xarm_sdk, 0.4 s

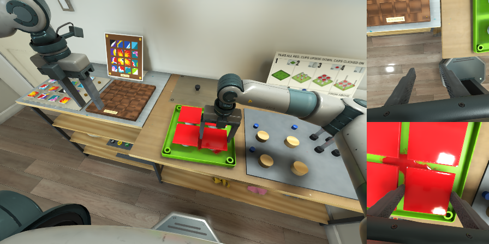R 497 -63 70, 0 0 -100, 0 -100 0, 107. L 431 389 257, 0 0 -100, 0 -100 0, 60. Base. Camera 130 15 587, 64 11 -76, 17 -99 0
right.set_servo_cartesian([497.0, -62.7, 69.9, 179.9, -0.1, -0.1])
right.set_gripper_position(712)
left.set_servo_cartesian([430.5, 389.4, 257.0, 179.8, -0.1, -0.1])
left.set_gripper_position(399)
base.move(0.0, 0.0, 0.0)

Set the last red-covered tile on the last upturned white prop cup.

right.set_servo_cartesian([497.2, -63.0, 67.0, 179.9, -0.1, -0.1])
right.set_gripper_position(812)
left.set_servo_cartesian([430.8, 389.4, 257.0, 179.9, -0.1, -0.1])
